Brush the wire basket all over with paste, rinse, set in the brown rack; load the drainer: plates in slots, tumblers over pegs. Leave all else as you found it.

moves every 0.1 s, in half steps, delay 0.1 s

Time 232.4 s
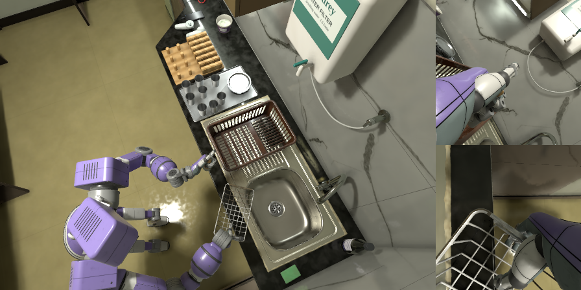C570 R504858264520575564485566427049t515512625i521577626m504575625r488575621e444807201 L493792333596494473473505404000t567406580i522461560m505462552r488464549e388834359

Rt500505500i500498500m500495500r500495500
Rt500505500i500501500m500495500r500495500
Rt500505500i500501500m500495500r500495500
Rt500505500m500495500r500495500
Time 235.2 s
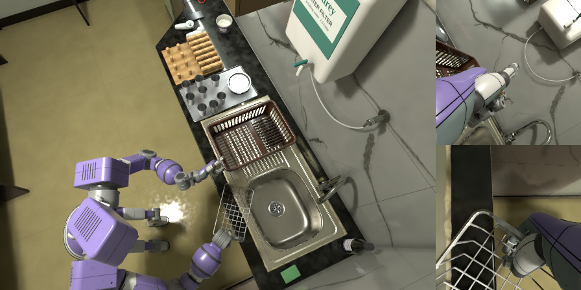C570 R504858264520574564486567427000t515544621i522562623m505555625r487564621e444807200 L504798324593493464464502407000t567406580i522461560m505462552r488464549e395835353

L539520473496510502500
L539518473496510502500
L539520471496510500500
L539520471496510500500
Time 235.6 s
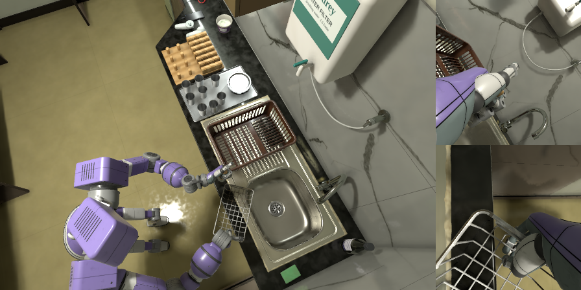C570 R504858264520574564486567427000t516545621i522562623m505555625r487564621e444807200 L513802318590493457457499410000t567406580i522461560m505462552r488464549e401834349

Rt504521489m500486493 L537520473498510502500
L531516476498508500500
Rt503519491m501486493r501495499 L522510483498506500500
L513506490
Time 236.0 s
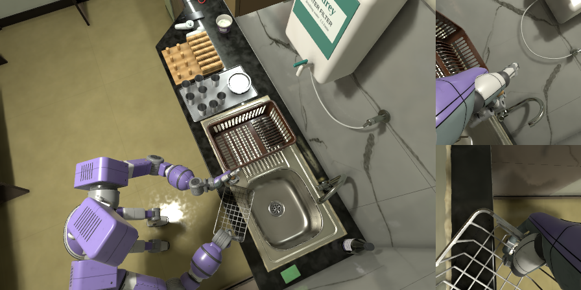C570 R504857264520574564486567427000t515547620i521562623m501554625r487563621e444807200 L520806312587492452452497413000t567406580i522461560m505462552r488464549e405834346

L506502497
hold
hold
hold
Ri499488496m504485492r501495498
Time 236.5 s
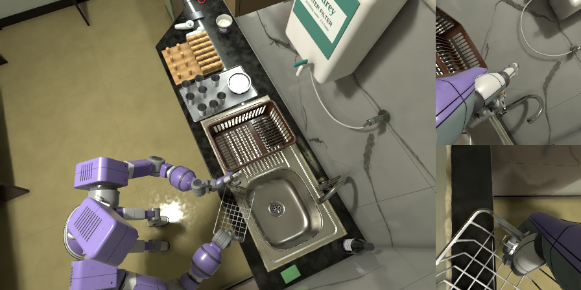C570 R504857264520574564486567427000t515547620i521562623m501554625r487563622e444807200 L521806311587492451451497413000t567406580i522461560m505462552r488464549e405834345

hold
hold
R500500500498500502500 L502502500
R500498500496498502500 L502506502
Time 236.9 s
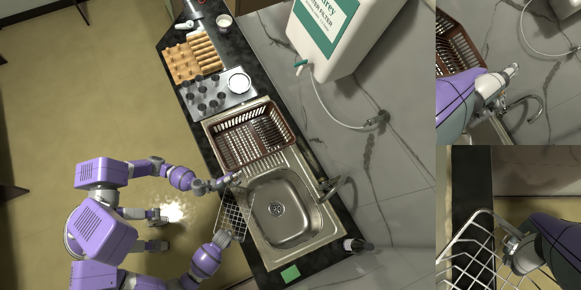C570 R504857264520574564486567427000t515547620i520562623m501553625r486562621e444807200 L521806311587492451451497413000t567406580i522461560m505462552r488464549e405834345

R500496500496496502500 L504522503
R500496502496496502500 L509542507
L509548505
Rt502518491m504484492r501496499 L504544503
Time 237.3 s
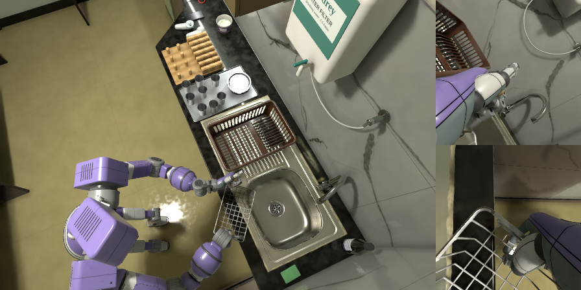C570 R503857264518576563487565425000t516547620i520562624m501553625r486562621e445806201 L523814312587492451451497413000t567406580i522461560m505462552r488464549e404835343

L502530502
R502500500 L500522502
hold
hold
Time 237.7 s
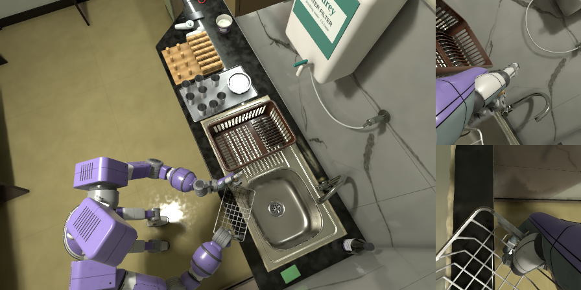C570 R503856264518576562487564425000t516547620i521562624m504553625r486562621e445806202 L523816313587493451451498413000t568406579i522461560m505462552r488464549e403836343

hold
L500520502
Rt500517491 L502520502
L510514503
L522510501
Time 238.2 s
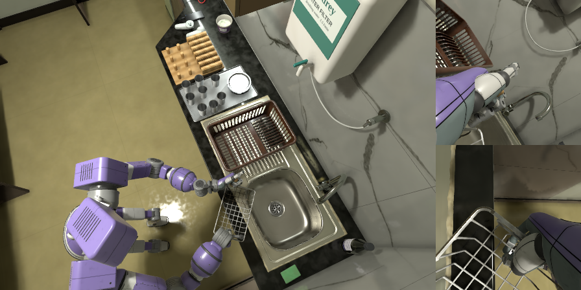C570 R503856264518576562487564425000t516547620i521562624m504553625r486562621e445806202 L523816312587494451451498413000t568406579i522461560m505462552r488464549e404835343

L538510495
L549510490
R502502500 L553510485
L554510483
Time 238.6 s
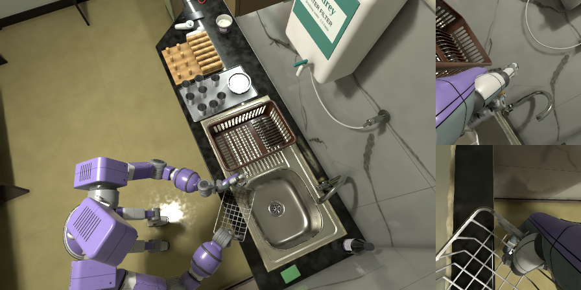C570 R503856264518576562487564425000t516548620i521562624m504553625r486562621e445806202 L531816311587495451451497413000t566405579i522461560m506462552r489464548e411833339

L552510483496500497500
L545510486
L514508496
Rt499517492m502484491 L481508506
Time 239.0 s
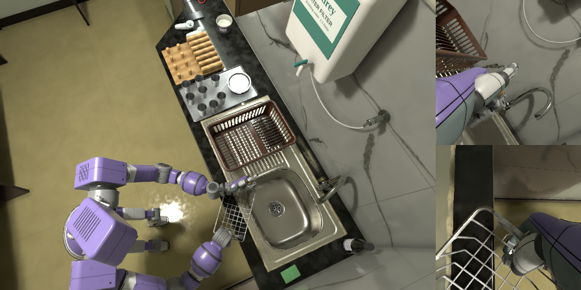C570 R503856264518576562487564425000t516548620i521562624m504553625r486562621e445806202 L540816308587495451451497413000t566405579i522461560m506462552r489464548e417830334

L459508513
L450510516
Rm503483490r502496499 L444510519
L450510516
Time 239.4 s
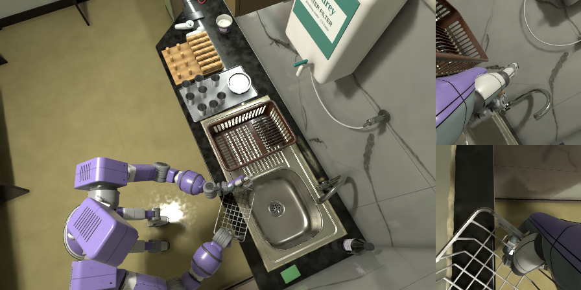C570 R504856264518576562487564425000t516547620i520562624m502553625r486562621e445806201 L532816310587493451451497413000t567406579i522461560m505462553r488464549e410834339

hold
L498510502
L524510495
Rt498516492i499487496m500484491 L543510489
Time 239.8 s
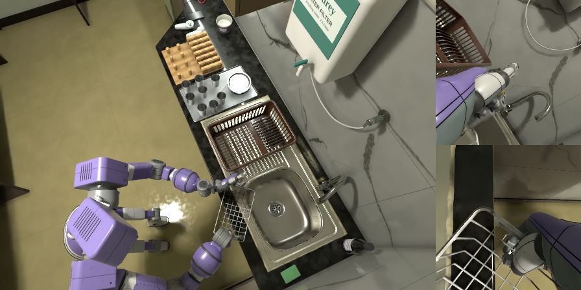C570 R503856264518576562487565425000t517548620i521562624m505553625r487563621e445806202 L528816312587493451451497413000t567406579i522461560m506462552r488464548e408834340

L552510483
L552510483e540482467
L543510487e533484472
L527510493
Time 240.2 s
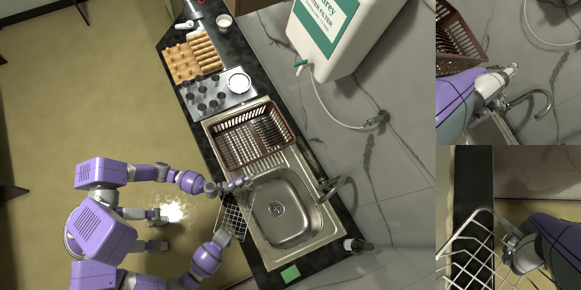C570 R503856264518576562487564425000t517548620i521563624m505553625r487562621e445805202 L538816309587495451451497413000t566405579i522461560m506462552r489464548e417830335

L496510500
L467508510
L452510516
L446510517
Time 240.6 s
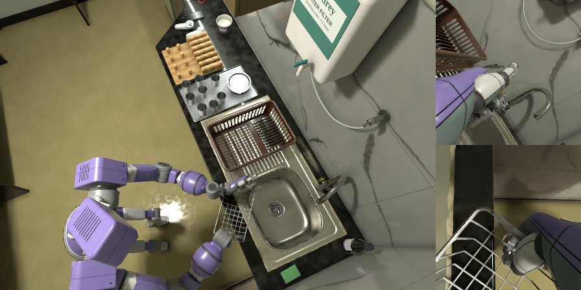C570 R504856264518576562487564425000t516547620i521562624m506554625r487563622e445805202 L536816309587494451451497413000t567406579i522461560m505462553r488464549e413832338

L452510516
L459510513
L477510509
hold
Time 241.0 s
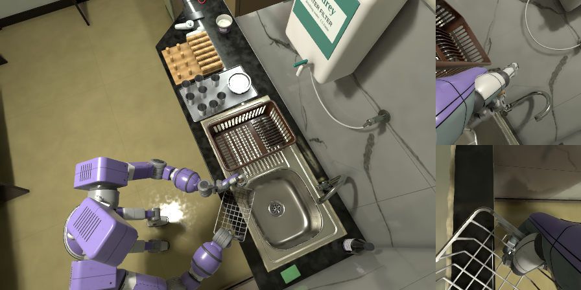C570 R504856264518576562487565425000t516547620i521562624m506554625r487563622e445806202 L527816312587493451451497413000t567406579i522461560m505462553r488464549e406834342

Rt497515492m500483490
hold
L498508500
L500498500
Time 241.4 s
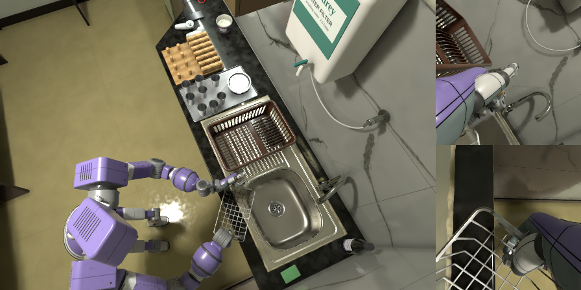C570 R504856264518576562487564425000t516547620i520562624m503553625r487563622e445806202 L526816312587493451451497413000t567406579i522461560m505462553r488464549e406834343

Rm502483489 L501488496496498502500
L502484486491496511500
R500500500 L505492475491494521500
L506528469494494531500
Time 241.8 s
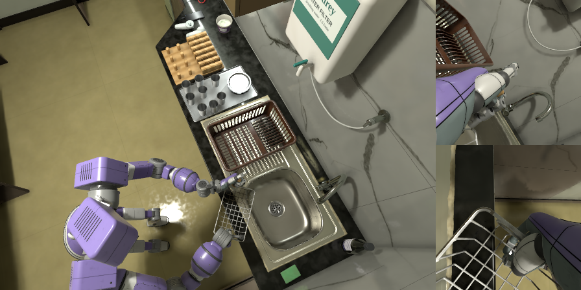C570 R504856264518576562487565425000t516547620i520562624m504553624r487563622e445806201 L527814310588497453453491412000t567406579i522461560m505462553r488464549e409833342

L508560469496492535500
L508586471500488534500
L509588477505486528500
L506578485506490519500
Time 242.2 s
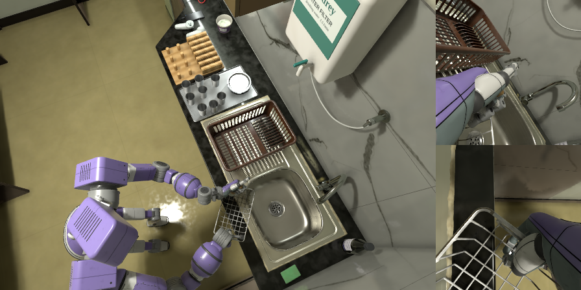C570 R504856264518576562487565425000t516547620i520562624m505553624r487563622e445806202 L528828304590517460463480409000t567406579i522461560m505462553r488464549e413833334

L503560494503492512500
L500538498
L500522498
L498512500
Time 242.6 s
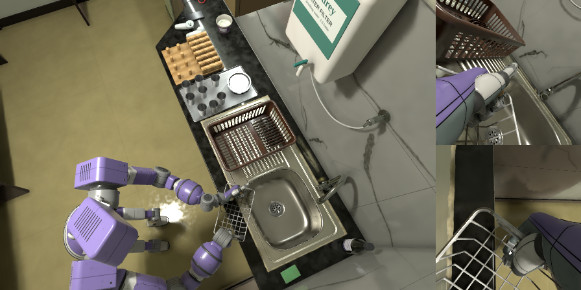C570 R504856264518576562487565425000t516547620i520562624m505553624r487563622e445806202 L529839303590524464469480407000t567406579i522461560m505462553r488464548e413834330

hold
L498510502
hold
L498508500
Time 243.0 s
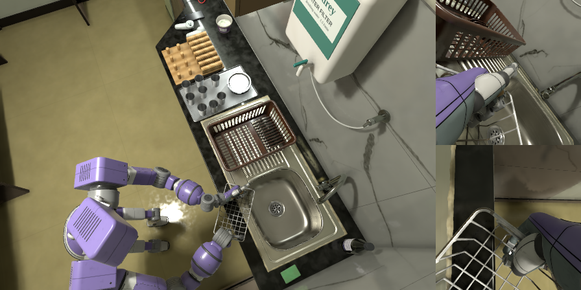C570 R504857264518576562487565425000t516547620i520562624m505553624r487563622e445806202 L529839303590526464469480407000t567406579i522461560m506462553r488464548e413834330

L493508489491498495500
L487508475485498494500
L485504462481498492500e487512479
L487502457479498493500e491510477
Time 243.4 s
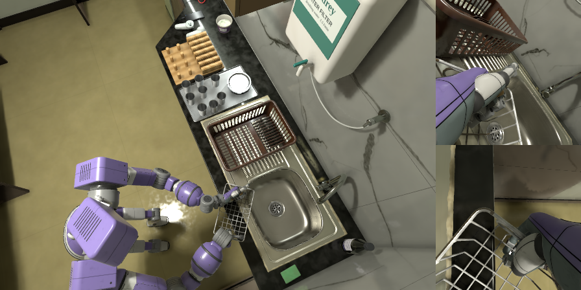C570 R504857264518576562487565425000t515547620i520562624m505553624r487563622e445806201 L528839300590523464469475408000t567406579i522461560m505462553r488464548e412835328

Rt497514493i500487495m501483490 L494508483489498495500
L504508518506498497500
L509510537514500500500
L509510543516502500500
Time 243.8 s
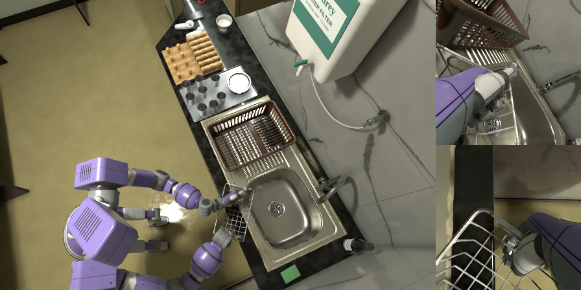C570 R503857265518576563487565425000t515547620i521562624m503553624r487563622e445806202 L527839298590522463470473409000t566405579i522461560m506463552r489465548e413835328

L502510518504500498500
L494504483489500493500
L489502461483500492500
L489504459483498492500
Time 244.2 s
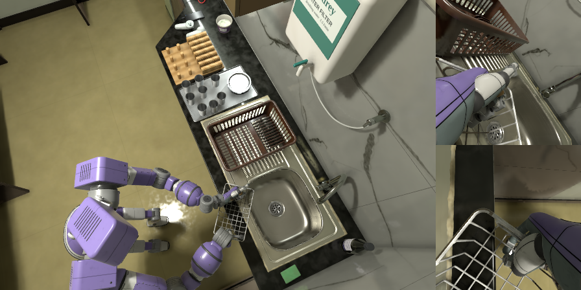C570 R504857264518576562487565425000t515547620i521562624m503553624r487563622e445806201 L527839299590522463469473409000t567406580i522461561m506462552r489464548e412835327

L497508492495498495500
L507508527508500499500
L511510539514500500500
L509510537512500501500
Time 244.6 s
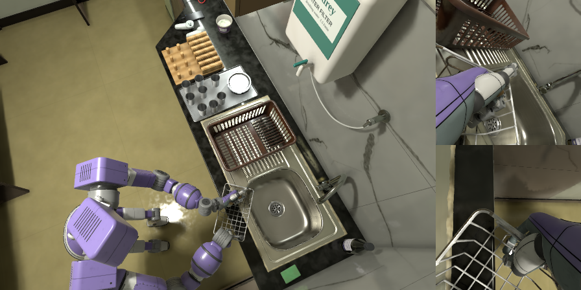C570 R503857265518576562487565425000t515547620i521562624m503553624r487563622e445806202 L528839298590522463469473409000t566405579i522461561m506463552r489465548e412835328

L499510506500500496500
L491504473485500492500
L484502452476500489500
L483504442472498489500e484514468
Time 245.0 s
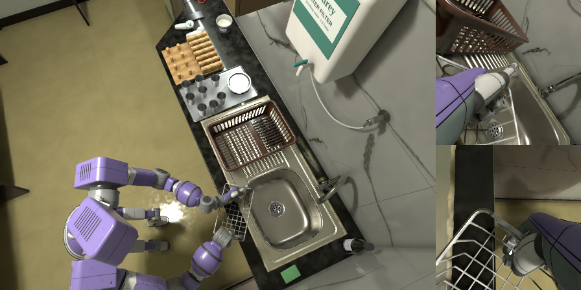C570 R504857264518576562487565425000t515547620i521562624m503553624r487563622e445806201 L527839298590521462469471410000t567406579i522461561m506462553r489464548e411836326

L483500444472496487500
L483504442471496490500
Rt499514494 L486500449472498489500
L489504459479496491500
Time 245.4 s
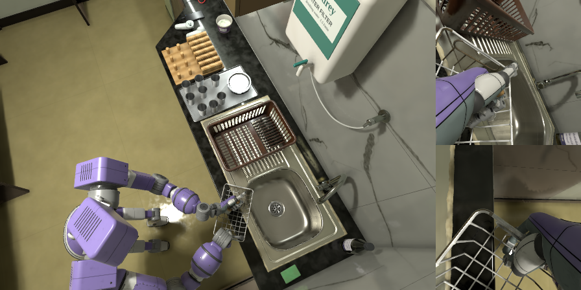C570 R504857264518576563487565425000t515547620i521562624m503553624r487563622e445806201 L524838286591510460468456416000t566406579i522461561m506462553r488464548e409838319

L497504492496498497500
L507510525510498501500
L514510545518498502500
L511510543518498502500
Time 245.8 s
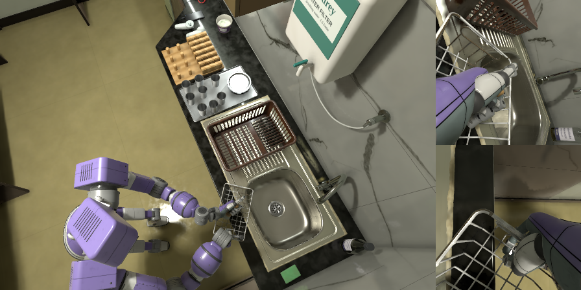C570 R504857264518576562487565425000t515547620i521562624m503553624r487563622e445806202 L524838287592510461469457415000t566405579i522461561m506462553r488464548e410837320

L501502508502500498500
L492500481487500494500
L487500463481502490500
L487500459481502490500
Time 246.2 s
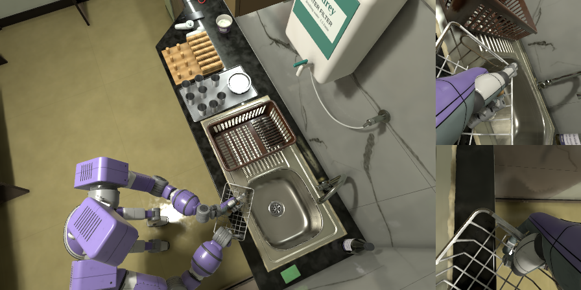C570 R504857264518576562487564425000t515547620i521562624m503553624r487563622e445806201 L524838286592509462470455416000t566405579i522461560m506462553r488464548e409838318

L490504469
hold
hold
L498502500498498496500
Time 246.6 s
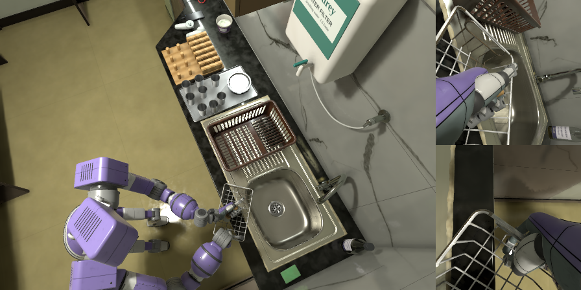C570 R504857264518576562487565425000t515547620i521562624m503553624r487563622e445806201 L523837282592504461468451419000t566405579i522461561m505462553r488464548e408838315

hold
hold
L506504497497500494500
L513504494e510492501
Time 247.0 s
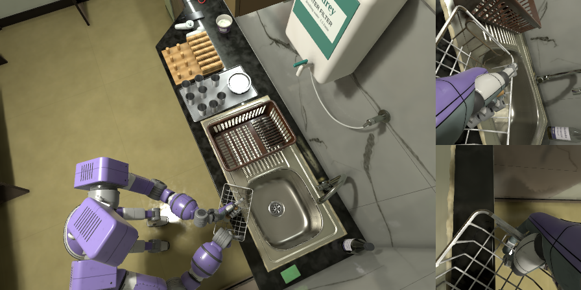C570 R504857264518576562487565425000t515547620i521562624m503553624r487563622e445806201 L523837282592504461468450419000t566405579i522461561m505462553r488464548e408838315

L529504490497500494500e529482503
L541504493e541474503
L537506508506498497500e533480508
L523506525512498501500
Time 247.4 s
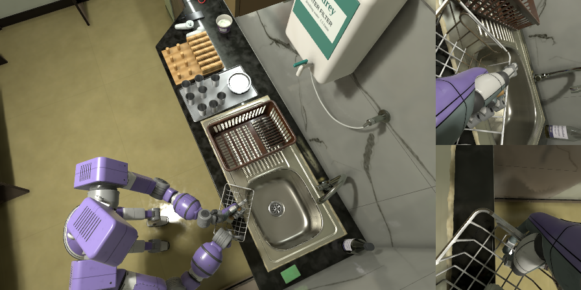C570 R504857264518576563487565425000t515547620i521562624m503553624r487563622e445806201 L529837280592503460467450420000t566405579i522461561m506463553r488464547e415834316

L518508544520498502500
L514506551522498501500
L508504533514500498500
L498504496499504494500
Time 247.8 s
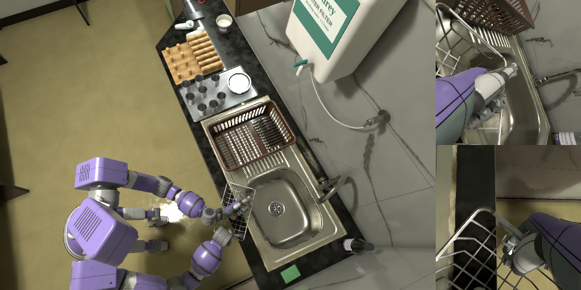C570 R504857265518576562487565425000t515547620i521562624m503553624r487562622e445806202 L532838287592511463471459414000t566405579i522461561m506463553r489465547e417832319

L491502473489504491500
L490502465483502490500
L494504487493502495500
L501510512506500499500
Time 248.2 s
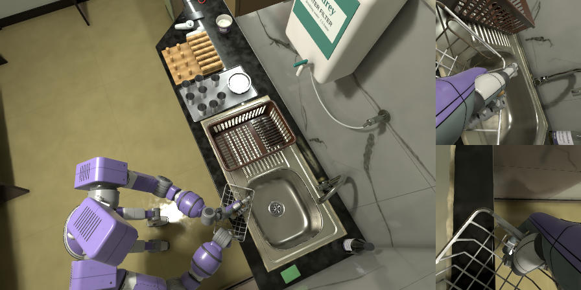C570 R503857264518576562487565425000t515547620i521562624m503553624r487563622e445806201 L531837283592505461468454417000t567406580i522461561m506462553r488464547e416833317

L509514539516498502500
L513512553520500502500
L513510559525500503500
L514510565529502503500e508488547
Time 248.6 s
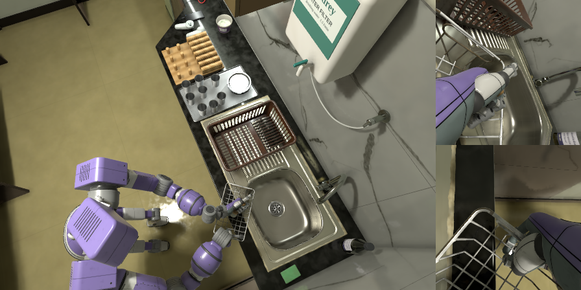C570 R504857266518576563488565425000t516547621i521562624m503553624r487562622e446806203 L532839289592513462470461413000t566405579i523461561m506464553r489467548e417832321

L516510569531504502500
L513510553526506501500
Rt503520489i499488496m501489496r501495499 L506506534514504496500
L499502508503506492500
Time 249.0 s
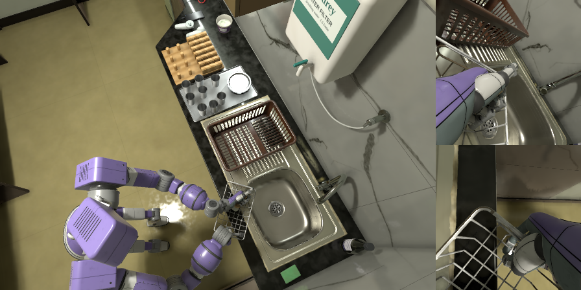C570 R504857267518576562488564424000t516546621i521562624m503553625r487562621e446805204 L535840297591523466473471408000t566405579i523460561m506465553r490470549e419830325

L496500486497506488500
L493500477495506489500
Rr501494498 L498504498503508494500
L505510526514508498500
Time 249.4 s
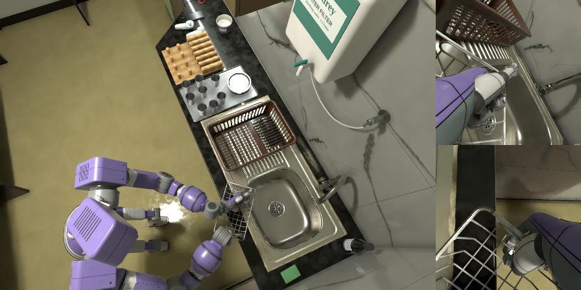C570 R504856265518577562488564424000t515548620i521562624m502554626r487562622e446805202 L533839293592518465472466410000t566406580i522460561m506463552r489466547e418831323

L510510545520506500500
L511510553522506499500
L506508532514506496500
L499504504503506492500
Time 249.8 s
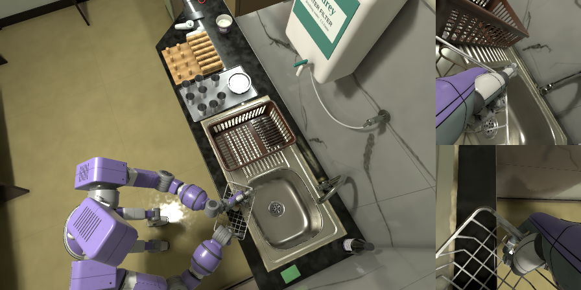C570 R504856267518576562488565424000t516549619i521562624m502554626r486561622e446805204 L535840297591523466473471408000t566405579i523460561m506465553r490469549e419830324

L494500483495506489500
L493500479495506489500
L500504500505508491500e494502519
L505510528514508496500
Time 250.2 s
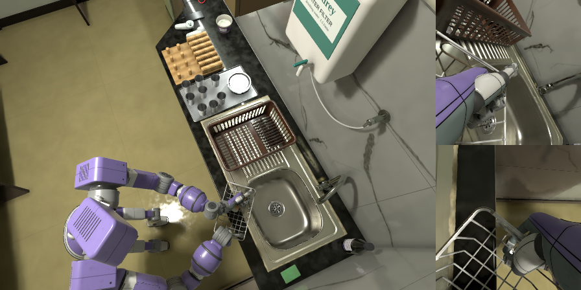C570 R504856265518576562488564424000t515549619i521563624m502554627r486562622e445805202 L533839293592518465472466410000t567406580i522460561m505463552r489466547e418831323

L510512545520506500500
L510510551522506499500
L509508543518506498500
hold
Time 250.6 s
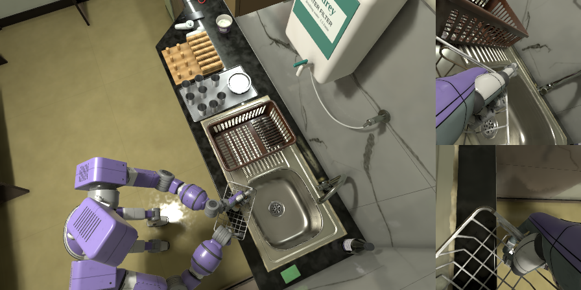C570 R504856267518576562488565425000t516549619i521563624m502554626r486561622e446805204 L535840297591523465473471408000t566405579i523460561m506465553r490469549e420830325

hold
hold
L500504520
L499504510
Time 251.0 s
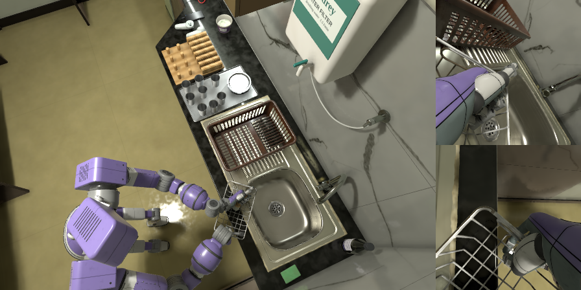C570 R504856267518576562488564424000t516549619i521562624m502554626r486561622e446805204 L535840298591524467474470408000t566405579i523460561m506465553r490469549e420830324

L496504499
L493504489
L492504481
L491506479
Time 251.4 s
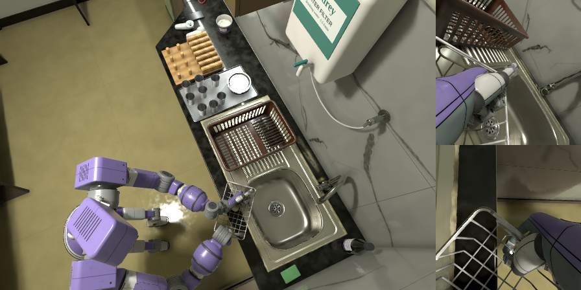C570 R504856266518576562488564424000t515549619i521563624m502554627r486561622e446805203 L533840294591524466473473408000t566405579i523460561m506464553r489467548e419830322

L492506481
L492508485
L495508491
hold
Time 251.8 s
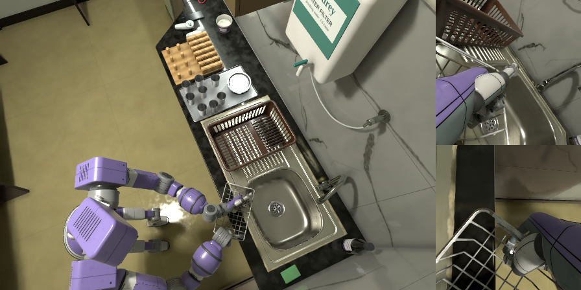C570 R503857264518576562488564424000t515549619i521563624m502554627r486562622e445806202 L532839290590524465470477408000t567406580i522460560m505463552r488465548e419831322

Rt505517491m503487493
hold
hold
L498498500
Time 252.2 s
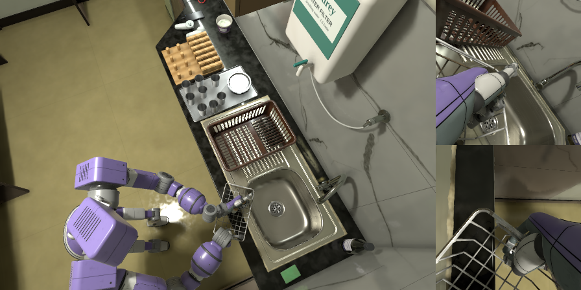C570 R503857264518576562488565425000t515549619i521563624m504555626r487562622e445806202 L532839290590524464469477408000t567406580i522460560m505463553r488465548e419831322

L500488504
L508482517501500496500
L514480535504500498500
L520488548506500499500e510486535
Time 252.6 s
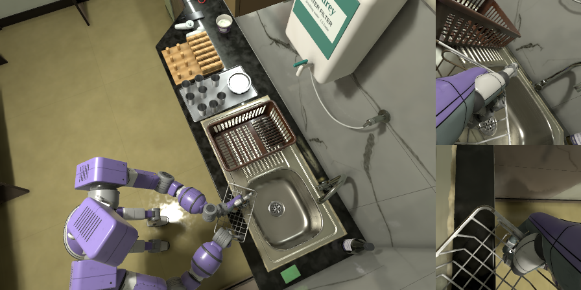C570 R504856264518576563487565425000t516550619i521563624m504554626r487561622e445806201 L533837292590524464469478408000t567406580i522461560m505463553r488465548e419830324

L522494550506502499500
L517508536504502500500
L509516521
L503520508502500500500
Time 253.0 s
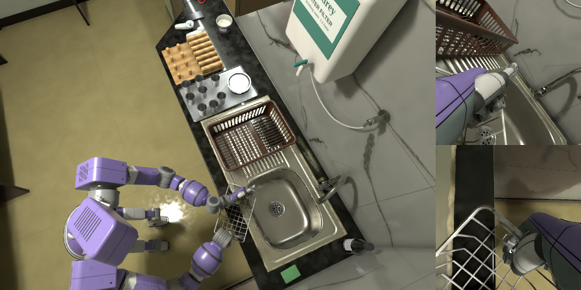C570 R504856264518576563487565425000t516550619i521563624m504554626r487561622e445806201 L537837301590524464468481407000t567406580i522461560m505463553r488465548e420828329

L500516500
Rt503515492r501494498 L500512500
hold
hold
